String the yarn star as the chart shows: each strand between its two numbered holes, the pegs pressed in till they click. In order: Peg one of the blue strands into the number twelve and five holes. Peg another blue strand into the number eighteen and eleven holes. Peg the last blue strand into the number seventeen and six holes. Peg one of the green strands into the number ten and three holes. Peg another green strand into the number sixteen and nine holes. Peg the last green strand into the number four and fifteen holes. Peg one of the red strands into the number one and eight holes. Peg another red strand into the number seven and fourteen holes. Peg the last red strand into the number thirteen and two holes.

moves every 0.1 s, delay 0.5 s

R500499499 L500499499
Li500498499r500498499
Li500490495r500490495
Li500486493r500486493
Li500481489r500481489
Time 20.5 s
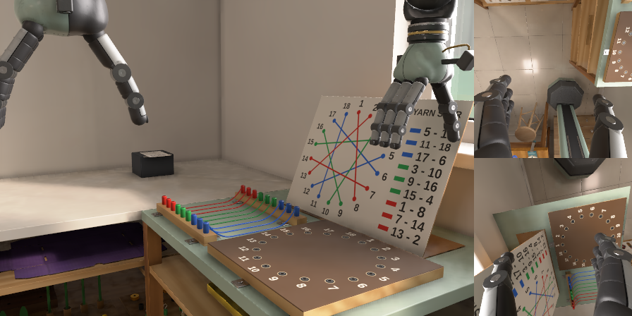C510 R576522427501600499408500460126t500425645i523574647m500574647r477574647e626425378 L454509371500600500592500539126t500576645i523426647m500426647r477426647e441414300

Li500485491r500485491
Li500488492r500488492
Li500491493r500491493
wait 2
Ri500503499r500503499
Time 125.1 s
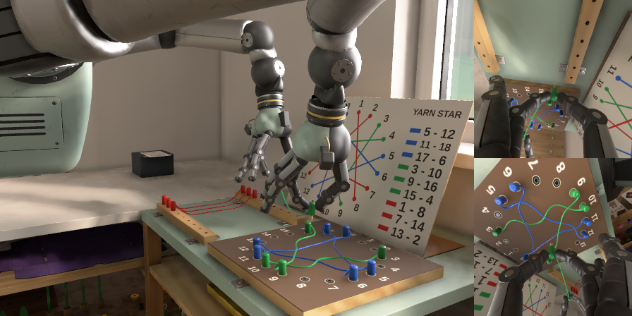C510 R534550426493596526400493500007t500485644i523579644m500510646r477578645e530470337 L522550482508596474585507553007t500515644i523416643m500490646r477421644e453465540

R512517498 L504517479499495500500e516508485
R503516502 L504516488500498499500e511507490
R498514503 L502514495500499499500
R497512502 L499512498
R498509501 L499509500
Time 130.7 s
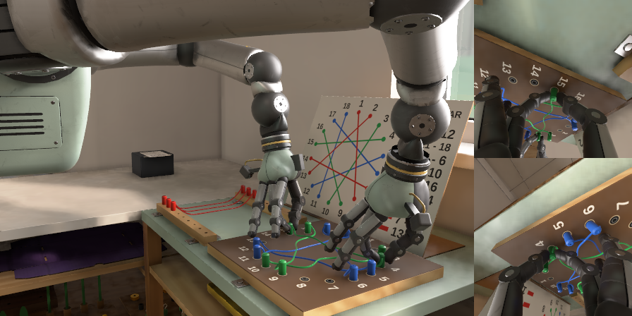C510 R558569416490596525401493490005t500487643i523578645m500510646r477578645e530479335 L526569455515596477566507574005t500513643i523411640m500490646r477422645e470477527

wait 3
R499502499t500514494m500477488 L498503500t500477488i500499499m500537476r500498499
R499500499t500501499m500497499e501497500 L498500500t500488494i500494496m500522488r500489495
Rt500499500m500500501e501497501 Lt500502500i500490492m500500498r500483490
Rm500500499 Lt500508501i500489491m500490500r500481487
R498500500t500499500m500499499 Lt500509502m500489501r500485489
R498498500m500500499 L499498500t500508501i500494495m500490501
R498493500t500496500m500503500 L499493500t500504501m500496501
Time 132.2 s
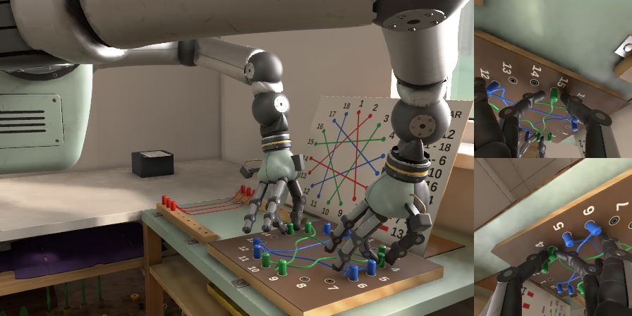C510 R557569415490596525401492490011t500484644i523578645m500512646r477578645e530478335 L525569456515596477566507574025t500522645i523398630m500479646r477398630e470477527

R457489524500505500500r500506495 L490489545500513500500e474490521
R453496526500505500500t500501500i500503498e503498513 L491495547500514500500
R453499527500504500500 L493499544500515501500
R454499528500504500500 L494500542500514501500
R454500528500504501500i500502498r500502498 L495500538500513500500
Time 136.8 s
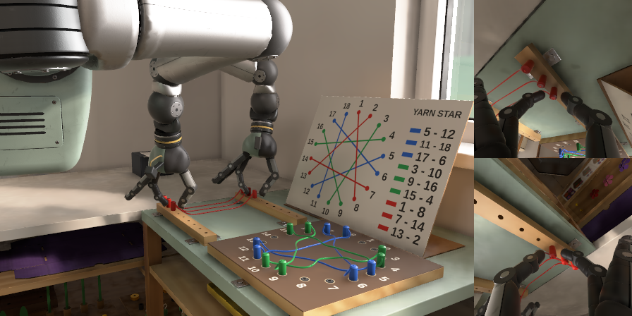C510 R462568497500596527403493524024t500478645i523601631m500520646r477601631e508479424 L512568525487596476598508480024t500522645i523397629m500480647r477397629e451467542

hold
L499499499
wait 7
Rt500503500i500502498m500498500r500502498 Lt500497500m500503500
Rt500505500m500496500 Lt500495500m500505500
Lt500495500m500505500
Rt500505500i500502498m500496500 Lt500495500m500505500
Rt500505500m500496500 Lt500495500m500505500
Rt500505500m500496500 Lt500495500m500505500
Rt500505500m500496500 Lt500495500m500505500
Rt500501500m500501500 Lt500498499i500501501m500504498
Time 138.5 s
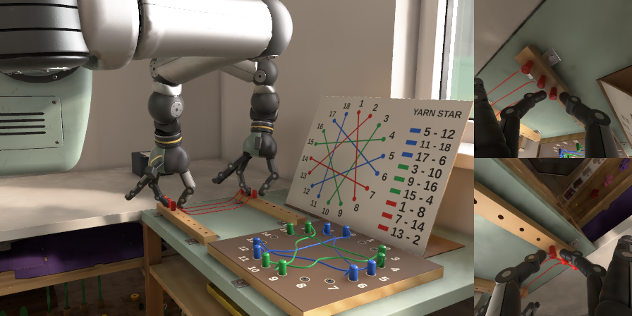C510 R462568497500596527403493524019t500481645i523601631m500518646r477600631e508479424 L512568525487596476598508480018t500519645i523397629m500483647r477397629e451467542

Rt500503499i500502498m500494498r500502498 Lt500495497i500504503m500510495r500502502
Rt500507497i500499501m500488495r500499501 Lt500488495i500506505m500518492r500506505
Rt500510495i500495504m500484493r500495504 Li500506505r500507505
Rt500511495i500493505m500485493r500493505 Li500506505m500517493r500506505
Ri500493505m500485494r500493505 Li500506505r500506505
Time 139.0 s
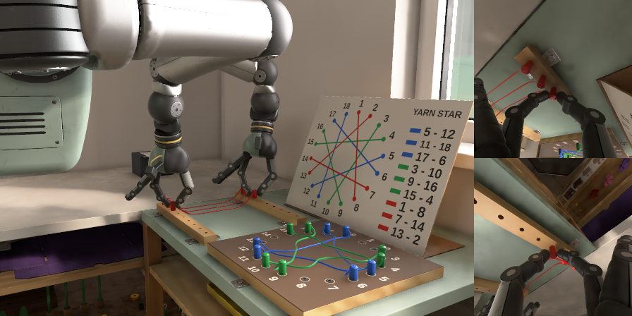C510 R462568497500596527403493524010t500486645i523600631m500514647r477600631e508479424 L512568525488596476598508480009t500514645i523397629m500487647r477397629e451467542

Rt500510496i500493505r500493505 Li500507505r500507505
Ri500493504r500493504 Li500507504
Ri500493504r500494504
Ri500495503r500495503 Li500505503r500505503
Ri500494503r500495502 Li500507504r500506503
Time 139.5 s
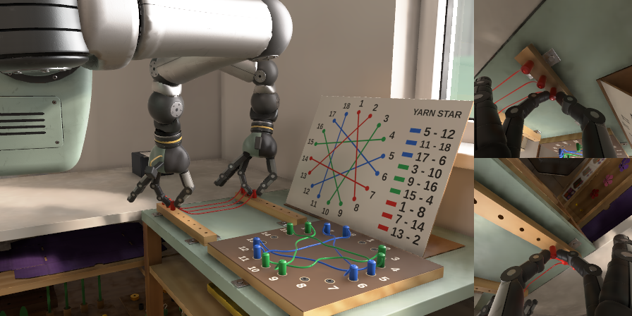C510 R462568497500596527403493524007t500488644i523594636m500512646r477594637e508479424 L512568525487596476598508480007t500513645i523405635m500488646r477404635e451467542

R499497499r500497501 L499497499
R499495499r500497501 L499495499r500504502
R499495499i500497501r500496502 L500494499i500503501r500505502
R500495499 L500494498
R500494499 L500494498
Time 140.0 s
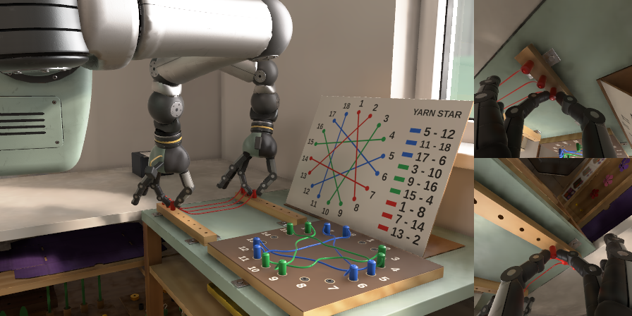C510 R462568497500596527403493524007t500488644i523585642m500512646r477585642e508479424 L512568525487596476598508480007t500513645i523414641m500488647r477413641e451467542

R500492498e500492499 L499492499i500502501r500502501
R499489498 L499489499
R500483498 L500483498
R502474496 L501474496
R507471486500499500500 L506470488500499500500
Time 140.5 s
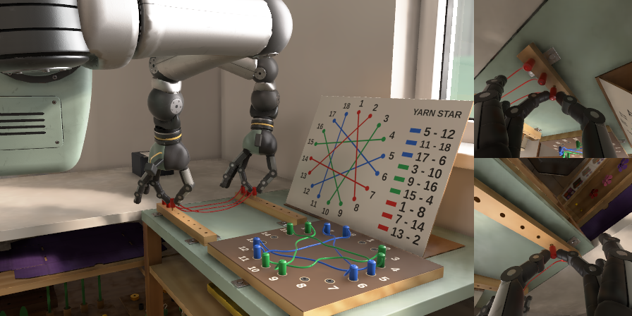C510 R462566497500596527403493524007t500488644i523579645m500512646r477579645e508478424 L512566525487596476598508480007t500513645i523421645m500488647r477421644e451466542

R516474472500497500500e518474474 L513474477500497500500
R525481460500496500500e524473463 L519481467500496500500
R529490455500496500500 L522490462500495501500
R529497454499495500500 L523496461500495500500
R529499454499495500500 L523499462500495500500
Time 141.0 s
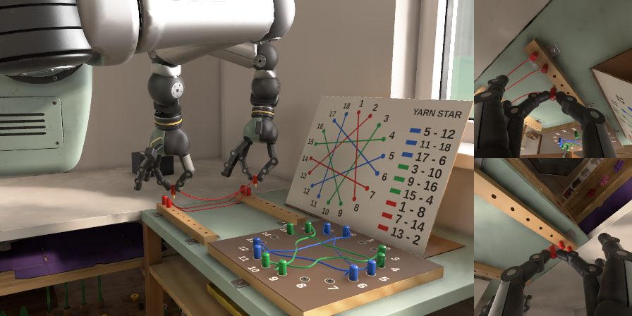C510 R463557495499596527403493524007t500488644i523578645m500512646r477578645e508473422 L513557524488596476598507480007t500513645i523423645m500488647r477422645e450462541

R528500454500495500500 L522499462500495500500e523502480
R528500453500495500500 L522499461500495500500e523502478
R529499453499495500500 L523498461500495499500
R530499453499495500500 L523499461500496499500
R530500453499495500500e508503437 L523499461500495500500
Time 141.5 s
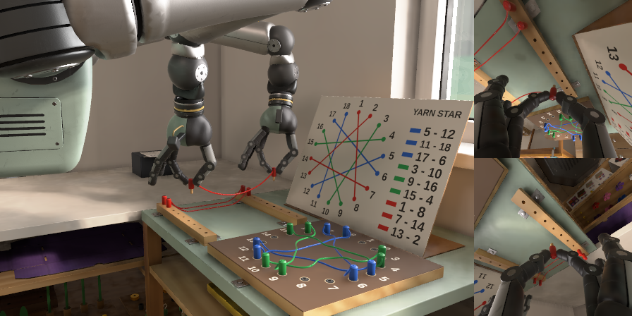C510 R477550473498596527402493516007t500488644i523578645m500512646r477578645e522464402 L524550506490596475599508488007t500513645i523423645m500488647r477422645e458460535

R529500454500496500500e502503438 L523499461500495500500
R529499455500496500500e497504439 L523499462500495499500
R529499454499495500500e493506439 L522499461500495499500
R529500455499495500500e489507442 L521499462500495500500
R529500456500495500500e484506446 L522499462500495500500
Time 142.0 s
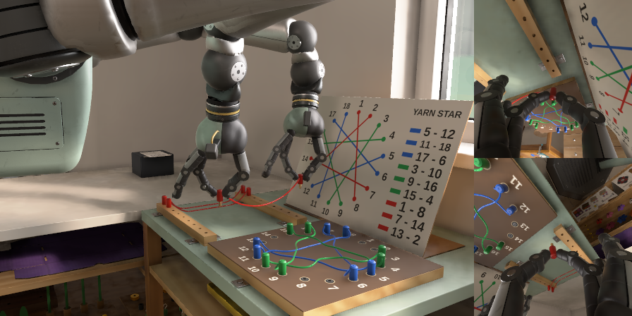C510 R493550448495596526400493507007t500488644i523578645m500512646r477578645e532465371 L537550485492596474600508497007t500513645i523423645m500488647r477422645e470461523

R529501457500495500500 L521501463500496499500
R528504460499496499500 L519504464500496499500
R524508468499497499500 L515508469499496499500
R519513478499497500500 L509513476500497499500
R515517487 L504517483500498500500
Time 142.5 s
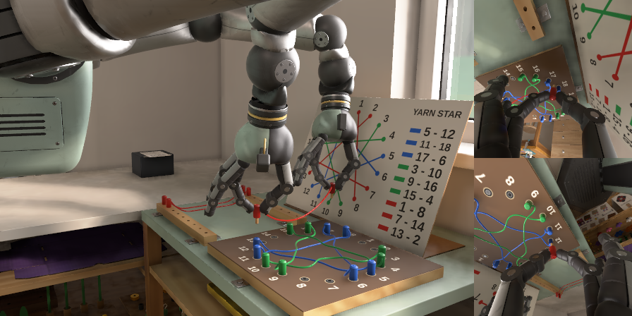C510 R510550422492596526400492498007t500488644i523578645m500512646r477578645e529468336 L550550463494596474599508507007t500513645i523423645m500488647r477422645e481464505

R509517496500499499500 L500517490
R504515501 L497515495
R500511502 L497511498500500499500
R499508501 L497508500
R499506500 L498506500
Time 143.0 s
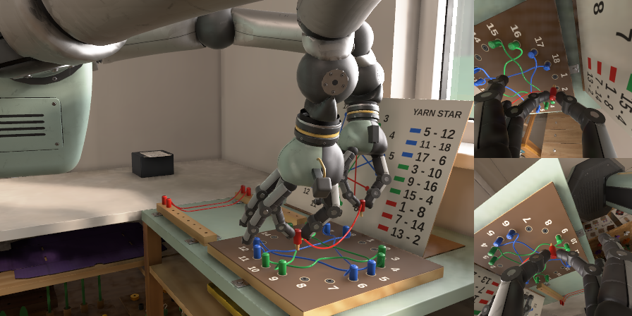C510 R523555404490596525401492491007t500488644i523578645m500512646r477578645e521473315 L559555446496596474599508514007t500513645i523423645m500488647r477422645e488469486

R499503500 L498503500
hold
L498499501
hold
hold
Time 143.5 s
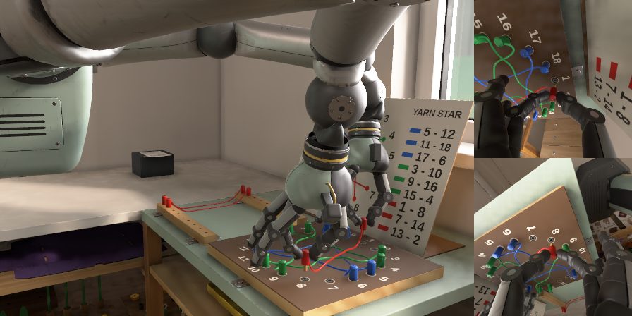C510 R525563404491596525401493490007t500488644i523578645m500512646r477578645e521477315 L558562443496596473599508514007t500513645i523423645m500488647r477422645e489474484

R499499501
hold
R498499502 L497499502
R498499503
hold
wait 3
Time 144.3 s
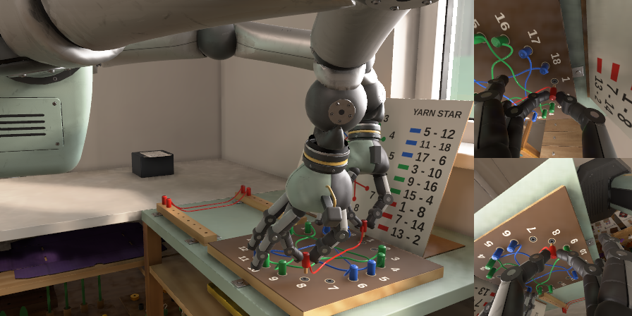C510 R525563404491596525401493490007t500488644i523578645m500512646r477578645e521477315 L558563443496596473599508514007t500513645i523423645m500488647r477422645e489475484

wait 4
R498502500 L498503501
R498504500 L498506501
R499504500 L498505500
R499503500 L498503500
R499503500 L498503501
R499503501 L498503501
R499504501 L498504501
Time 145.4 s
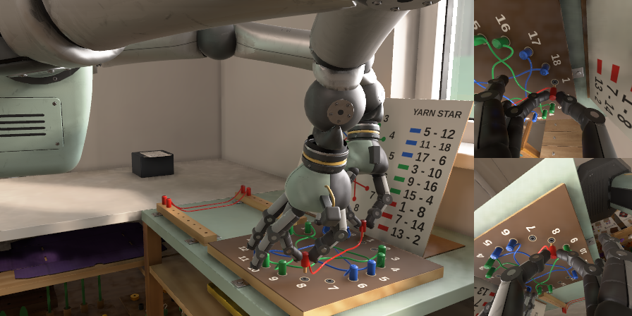C510 R525564404491596525401493490007t500488644i523578645m500512646r477578645e522477316 L558564444496596473599508514007t500513645i523423645m500488647r477422645e489475485

R499504500 L498504501
R499503500 L498503501
Re501498502
hold
hold
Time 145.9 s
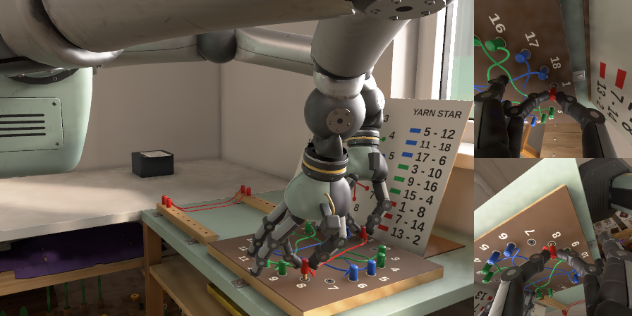C510 R525566404491596525401493490007t500488644i523578645m500512646r477578645e522479316 L558566444496596473599508514007t500513645i523423645m500488647r477422645e490477484

hold
hold
hold
hold
hold
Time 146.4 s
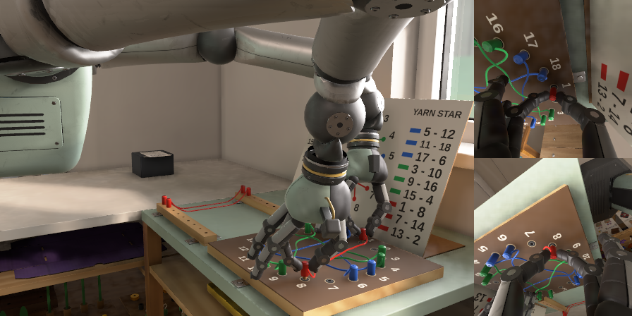C510 R525567404491596525401493490007t500488644i523578645m500512646r477578645e522478316 L558567444496596473599508514007t500513645i523423645m500488646r477422645e490477484

hold
Rt500516492i500502499m500475487r500502499 Lt500482492i500497498m500527486r500497499
Rt500525486m500463477 Lt500474485m500539474
Rt500526485i500501500m500462475r500501499 L498501501t500473484i500498499m500541472r500499500
R499502501i500499501m500462475r500499500 L498503501t500473484i500501500r500501500
R499504501 L498505501
R499506500 L498506501i500502501r500502500
R499507500i500499500 L498508501
R499508500 L498509500
R499507501 L498509500
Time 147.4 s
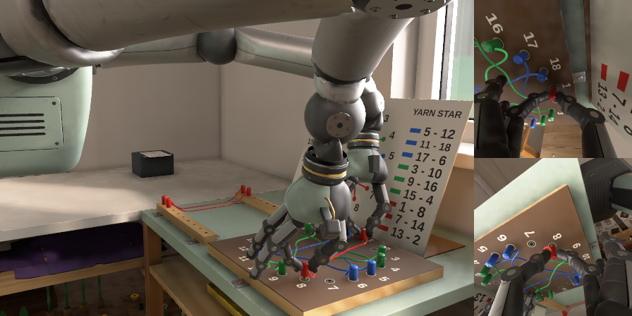C510 R525567404491596525401493490005t500489644i523580644m500512645r477580644e522478316 L558567444496596473599508514005t500512644i523420644m500489646r477420644e490478484

hold
hold
hold
hold
hold
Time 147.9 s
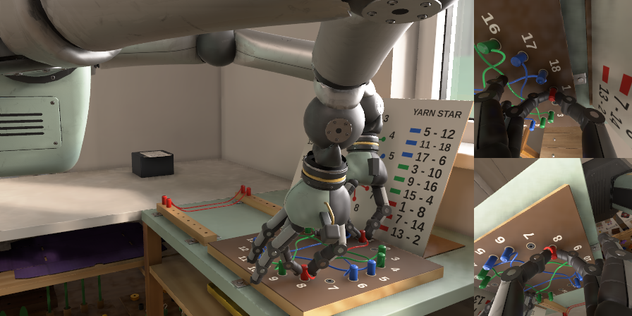C510 R525569405491596525401493490005t500489643i523578645m500512645r477578645e522479316 L558569444497596473599507514005t500511644i523422645m500488646r477422645e490479484

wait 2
R498502500t500520490m500468481r500499500 L497503501t500479489m500535480
R498501500t500508497m500486495 L497500501t500492496m500515494
R498500500t500499500m500499500r500501500 Lt500501500m500500501
Rm500501500r500501500 Lm500499500
R498501500
R498500500t500500499 L498499500t500500499m500500499
R498494500t500498500m500502500 L498494500t500502500i500497499m500498499r500497499
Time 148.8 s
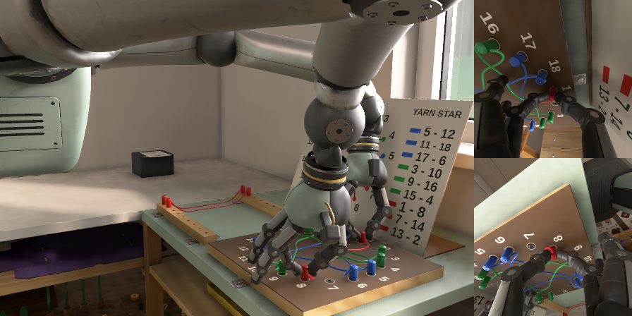C510 R525569405491596525401493490005t500489643i523578645m500512646r477578645e522479317 L558569444497596473599508514005t500511644i523422645m500488646r477422645e490479484

R498487501t500494500i500507497m500505500r500507497 L498487501t500507500i500491495m500494499r500491496
R497477503500501500500t500492500i500514493m500506500r500515492 L497476503t500509501i500486492m500493500r500484491
R494470508500502500500t500494501i500514492m500504501r500516491 L496470506500501500500t500506501i500486492m500496500r500484490
R486473523500505500500i500513491r500512492 L493473517500503500500i500488492r500486490
R477481538500509500500i500510492r500509493e516486535 L491481528500506500500i500490493
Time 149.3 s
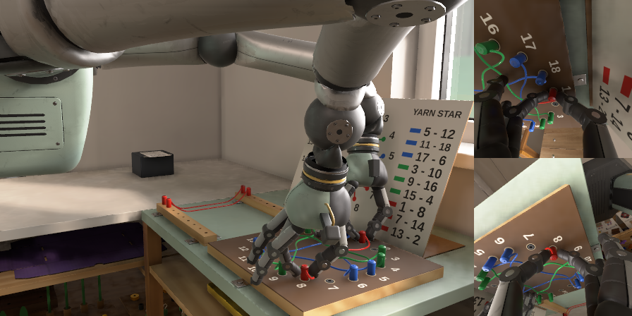C510 R525569404491596525401493490010t500486644i523578645m500514646r477579645e522479316 L558569444496596473599508514010t500514644i523422645m500486647r477422645e490479484

R473490546499511500500i500509493r500506495 L490490535499507500500i500492494r500494496
R472496548499511500500r500505495 L488497535499507500500i500495496r500496497
R472499548500511501500r500503497 L488500533500507500500i500498498
R473499546501511500500i500501499e511496557 L489499531500507500500
R476499541501510500500 L489499527500507500500
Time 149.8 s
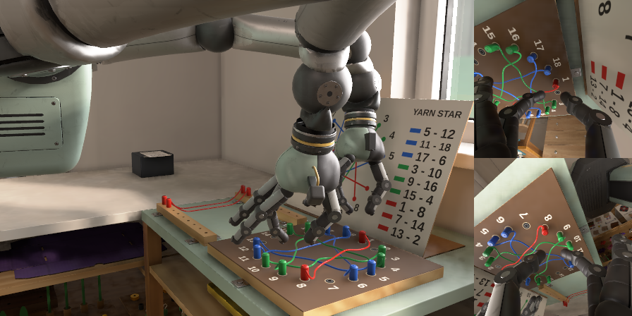C510 R521557411492596526400493496023t500479645i523595635m500520647r477596635e523474319 L557557449496596474599507511023t500521645i523404635m500480646r477403633e488471488

R478499537500509500500 L490500525500506500500i500497498
R483499529500507500500 L492500519500504500500
R487499523501506500500 L493499515500503500500i500498498
R491499515501504500500 L495499509501503500500
R494500508 L497499505
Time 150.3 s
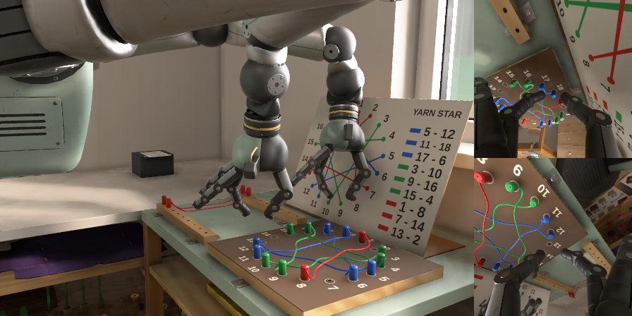C510 R507555437498596526402493517024t500479645i523602630m500520647r477602630e533470348 L552555467492596474600507497024t500521645i523399631m500480646r477398629e484467500

R497500503500501500500
L498500500
L498500500
hold
hold
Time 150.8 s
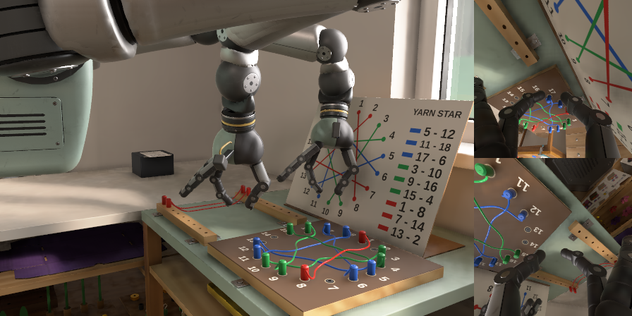C510 R500555451500596526404493528024t500479645i523603629m500520647r477602629e533469368 L549555476490596475599507490024t500521645i523397629m500480646r477398629e482465505

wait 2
R499500499 L499500499
hold
R499499499
R499499499
hold
B500500504
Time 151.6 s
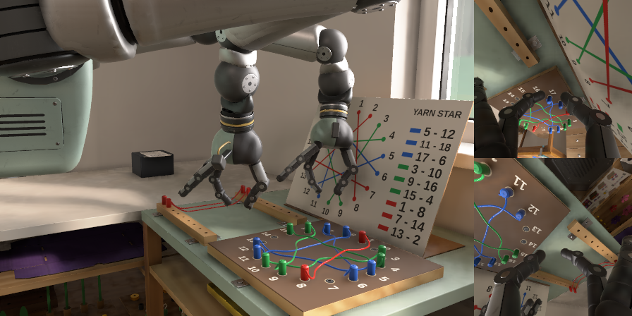C510 R500555451501596526404493529024t500479645i523603629m500520647r477602629e533469370 L549555476490596475599507490024t500521645i523397629m500480646r477398629e482465505

B500500517
L498499500 B500500535
B500500550
L498499501499500500500 B500500559
B500500563
B499500560
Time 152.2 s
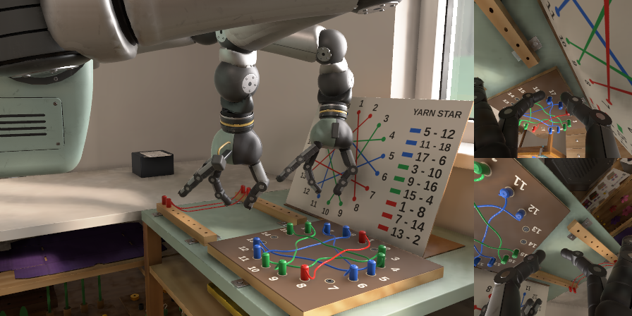C510 R500555451500596527404493528024t500479645i523603629m500520647r477602629e533469370 L548556477491596475599507491024t500521645i523397629m500480646r477398629e481465505

B499500552
B500500538
B500500522
hold
hold
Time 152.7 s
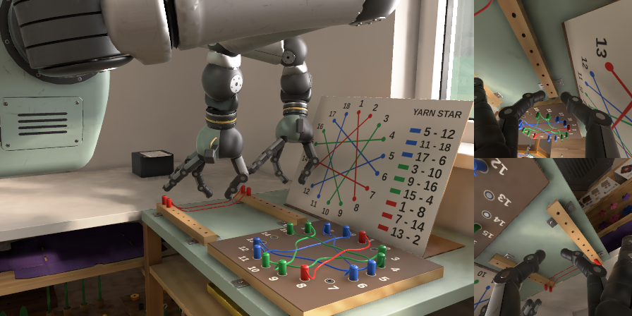C510 R489555469495596526401493507024t500479645i523603629m500520647r477602629e538469394 L531556505496596473599508512024t500521645i523397629m500480646r477398629e462465517

hold
hold
L498499500
hold
hold
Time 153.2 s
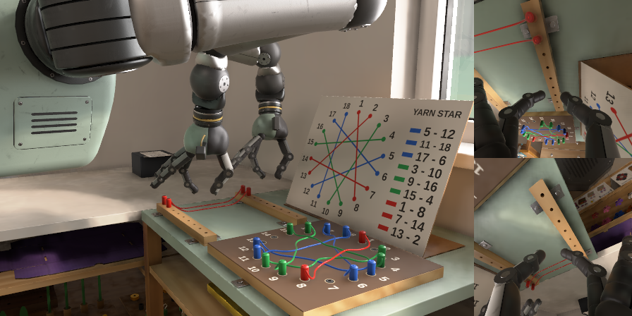C510 R482555477492597525400493498024t500479645i523603629m500520647r477602629e539469410 L521556516499596473597508521024t500521645i523397629m500480646r477398629e448466522

hold
R494499504500502500500 L496499502500501500500
R488499510500503500500 L493499506500502500500
R482500518500505500500 L489500511500503500500
R476501524500508500500 L487500515500504500500
R470501530500509500500 L484501518500505500500
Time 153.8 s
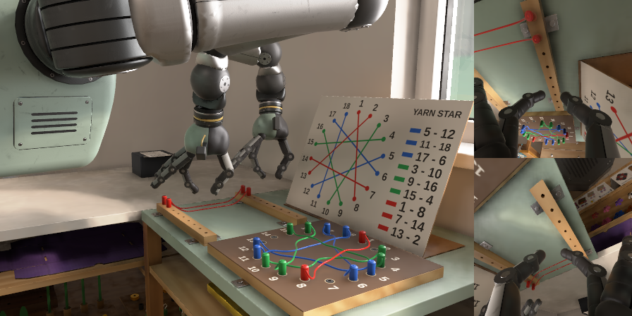C510 R482555477492596525400493498024t500479645i523603629m500520647r477602629e539469409 L521555516498596473597508521024t500521645i523397629m500480646r477398629e449465522

R467502533500510500500 L482503520500506500500
R470504531501510499500e470501537 L482504518500506500500
R473506528501509500500e470496531 L484505515500505500500
R479507521501506500500e475491522 L488507511500503500500
R486508515500505500500e481496516 L491509507500502500500
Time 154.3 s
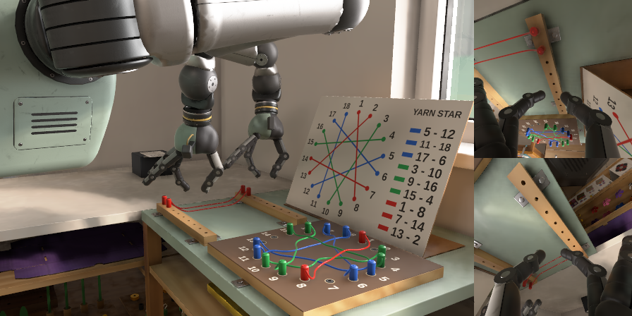C510 R475556484494597525400492506024t500479645i523603629m500520647r477602629e534470420 L518556520497596473598508517024t500521645i523397629m500480646r477398629e447465524

R492508508500503500500 L495509504501502500500
R496507503 L498507502
R499504500 L499504499
hold
hold
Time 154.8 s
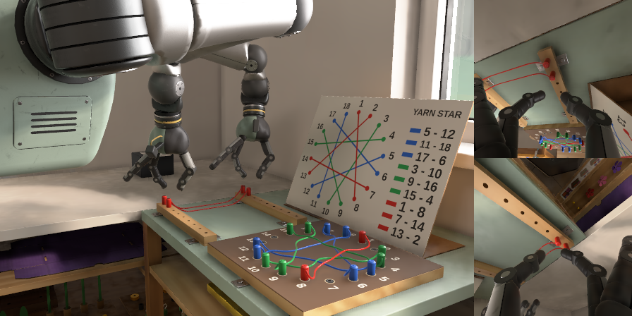C510 R460559500499597526403493522024t500479645i523603629m500520647r477602629e517468440 L509559530495596473599508507024t500521645i523397629m500480646r477398629e442465528

hold
hold
hold
hold
hold
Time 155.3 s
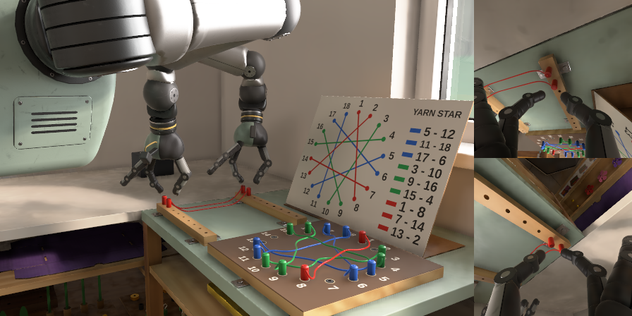C510 R458562503500597526403493525024t500479645i523603629m500520647r477602629e514469443 L508562532494596473600508506024t500521645i523397629m500480646r477398629e442466529

hold
R500503499 L500503498
R500507499 L500507497
R500509499 L500509498
R500509498 L500509499
R500508498 L499508499
R500507499 L499506498
R500504499 L499504498
hold
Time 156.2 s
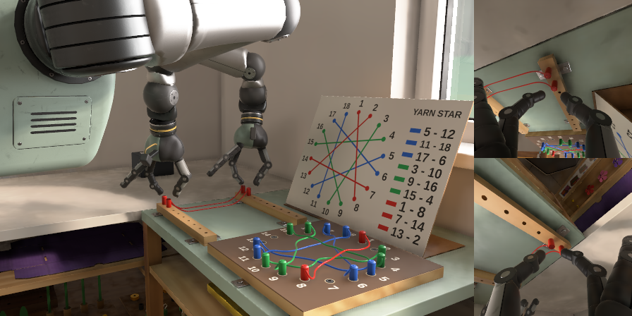C510 R458564503500597526403493525024t500479645i523603629m500520647r477602629e514470443 L508564531494596473600508506024t500521645i523397629m500480646r477398629e442467529

R499500499
L500499499
hold
hold
hold
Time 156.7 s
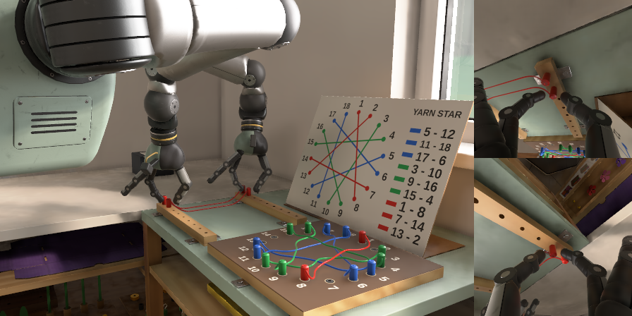C510 R458568503500597526403493525024t500479645i523603629m500520647r477602629e514473443 L508568531494596473600508506024t500521645i523397629m500480646r477398629e443470529

hold
L499499498
hold
hold
hold
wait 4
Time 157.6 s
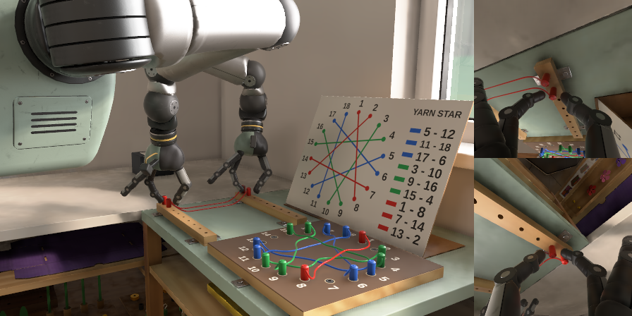C510 R458568503500597526403493525024t500479645i523603629m500520647r477602629e513473443 L508568531494596473600508506024t500521645i523397629m500480646r477398629e443470529

hold
hold
hold
hold
hold
hold
hold
hold
L499498499
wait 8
Rt500503500m500496499 Lt500497500m500503500
Rt500505500m500494499 Lt500495500m500504500
Rm500494500 Lm500504500
Rt500505500m500495500 Lt500495500m500504500
Rt500505500m500495500 Lt500495500m500504500
Rt500505500m500495500 Lt500495500m500504500
Rt500501500m500499500 Lt500495500m500505500
Rt500503498i500499501m500494497r500499501 Lt500499499m500503499
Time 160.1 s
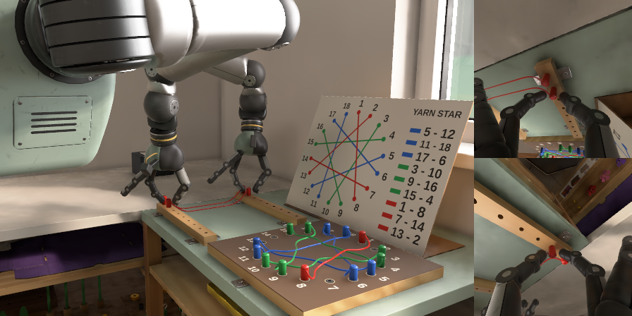C510 R458568503500597526403493525017t500482645i523603629m500516646r477602629e513473443 L508568532494596473600508506018t500518645i523397629m500483646r477398629e443470529

Rt500507497i500495504m500487494r500495504 Lt500495497i500503503m500509496r500503502
Rt500510495i500494505m500484492r500494505 Lt500489495i500506505m500516493r500506505
Rt500510496i500494505m500485493r500494505 Lt500488496i500506505m500517493r500506505
Ri500494505r500494505 Li500506505r500506505
Ri500494505r500493505 Lt500489496i500506505r500506505
